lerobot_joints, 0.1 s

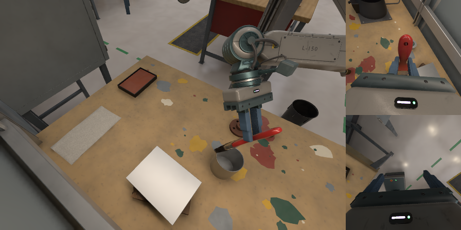R joints 48 0 68 0 -116 0, 725 -239 204, 0 0 -100, 0 -100 0, 110. L joints -3 72 104 27 -106 -64, 421 713 260, -10 71 -69, 95 27 15, 23. Torso joints 915. Camera 653 861 596, -12 -57 -81, -98 17 2
{"right_j1.pos": 48.1, "right_j2.pos": 0.1, "right_j3.pos": 67.7, "right_j4.pos": 0.1, "right_j5.pos": -115.6, "right_j6.pos": 0.0, "right_grip.pos": 100, "left_j1.pos": -3.1, "left_j2.pos": 71.6, "left_j3.pos": 104.3, "left_j4.pos": 27.0, "left_j5.pos": -106.2, "left_j6.pos": -64.0, "left_grip.pos": 21, "t1.pos": 915.0}

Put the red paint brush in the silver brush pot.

{"right_j1.pos": 48.1, "right_j2.pos": 0.1, "right_j3.pos": 67.7, "right_j4.pos": 0.1, "right_j5.pos": -115.6, "right_j6.pos": 0.0, "right_grip.pos": 100, "left_j1.pos": -2.6, "left_j2.pos": 72.0, "left_j3.pos": 101.7, "left_j4.pos": 24.6, "left_j5.pos": -104.5, "left_j6.pos": -75.5, "left_grip.pos": 0, "t1.pos": 915.1}
